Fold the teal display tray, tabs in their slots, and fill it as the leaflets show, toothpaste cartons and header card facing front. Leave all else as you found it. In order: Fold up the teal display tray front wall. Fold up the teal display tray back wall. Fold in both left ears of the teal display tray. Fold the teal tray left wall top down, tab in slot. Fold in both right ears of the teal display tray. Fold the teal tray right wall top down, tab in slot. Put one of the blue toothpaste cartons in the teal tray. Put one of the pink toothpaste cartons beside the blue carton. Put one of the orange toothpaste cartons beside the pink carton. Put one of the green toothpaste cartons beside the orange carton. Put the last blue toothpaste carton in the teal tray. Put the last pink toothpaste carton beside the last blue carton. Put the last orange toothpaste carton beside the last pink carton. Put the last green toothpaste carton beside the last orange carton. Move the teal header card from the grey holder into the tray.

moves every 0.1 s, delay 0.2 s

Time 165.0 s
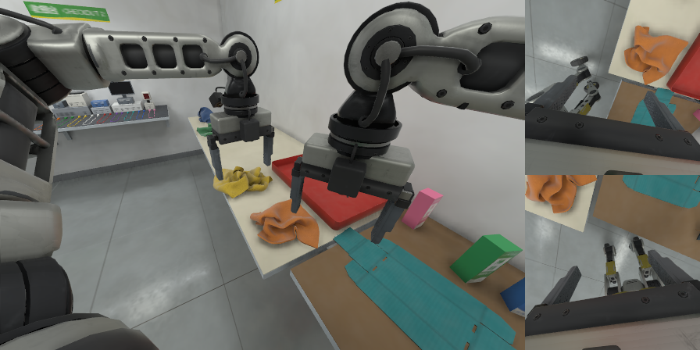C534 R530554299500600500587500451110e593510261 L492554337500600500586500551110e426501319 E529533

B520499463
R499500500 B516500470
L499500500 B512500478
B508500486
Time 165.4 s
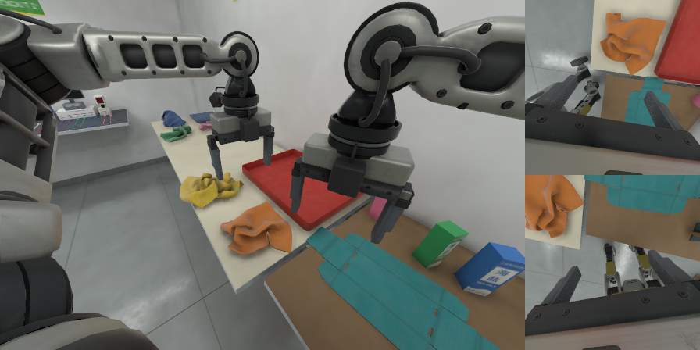C533 R530554299500600500587500451110e591510262 L492554337500600500586500551110e424501316 E529533

L498499499 B504500493
R499500500
hold
hold
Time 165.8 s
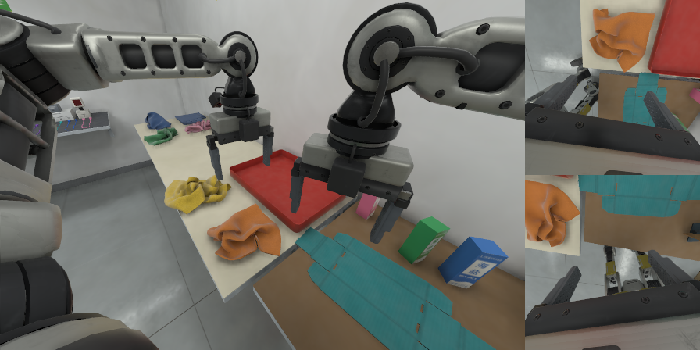C534 R530554299500600500587500451110e591510262 L492554337500600500586500551110e423501316 E529533

hold
E499500
E486503
E458510
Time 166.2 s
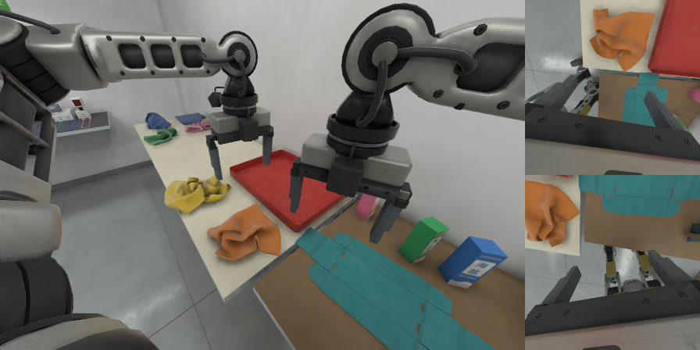C533 R530554299500600500587500451110e591510262 L492554337500600500586500551110e423501316 E529533

E427518
E405523
E404523
E424518
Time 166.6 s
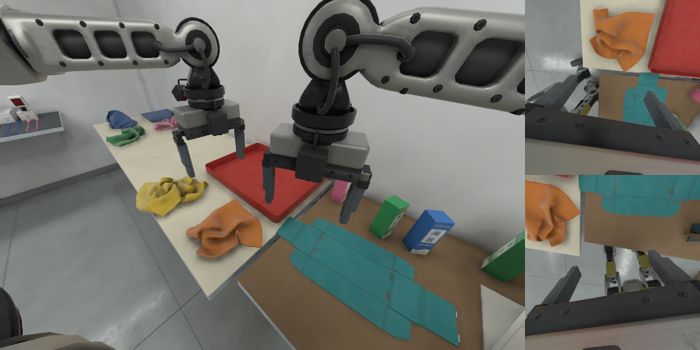C537 R512553304500600500596500474110e580509283 L466553332500600500571500570110e404500294 E515536

hold
hold
hold
hold
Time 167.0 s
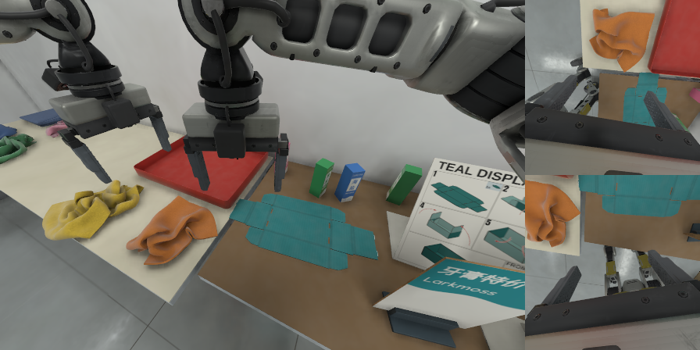C540 R493552304500600500600500498110e564508301 L441551320500600500552500586110e391499268 E501540

hold
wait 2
R508509506500507500500
R517520512500516500500 L502501500
R528533520500526500500 L511508498500499500500
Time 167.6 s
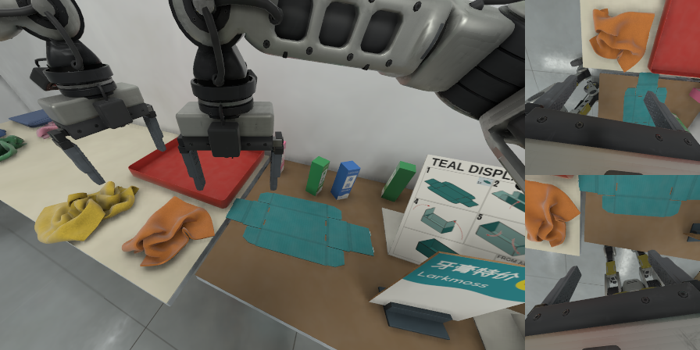C540 R492552304500600500600500499110e565508302 L440551319500600500551500586110e391499267 E500540

R535540525500532500500 L522516495501499500497
R539544528500535500500 L535526493501498500500
R539545528500536500500 L545533491501497499489
R539545528500536500500 L549537490501497499500e526494526
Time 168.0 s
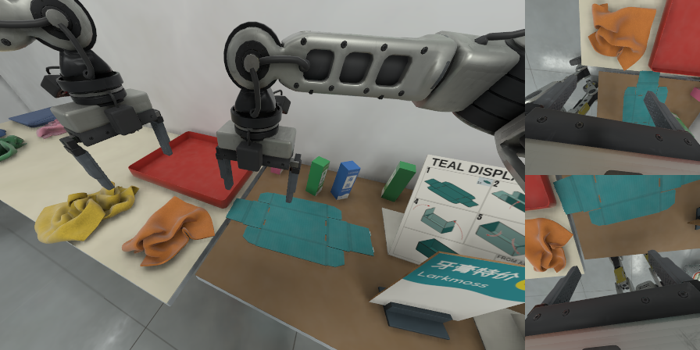C540 R503564312500600500594500466110e574514302 L445555318500600501550499587110e392499269 E500540

R538545528500535500500 L550537489502497499493
R538544527500535500500 L550537489502497499500
R539544528501535500500 L550537489501497499492
R539545528501536500500e517518493 L550537490501497499500e546503531
